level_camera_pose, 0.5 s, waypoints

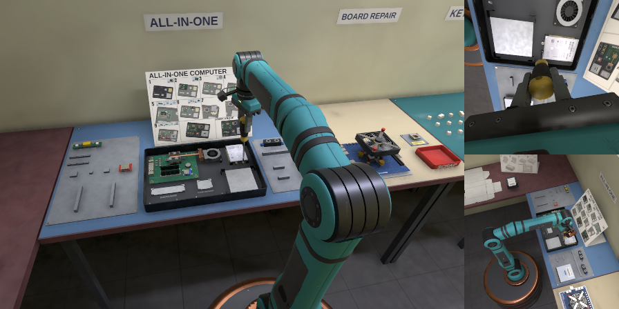R 63 602 857, 1 100 -1, -52 1 85, 31. Camera 786, 2 65 76, 100 -3 0
R516651464501600499448501585031

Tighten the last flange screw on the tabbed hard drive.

R517650463500600500403500474021
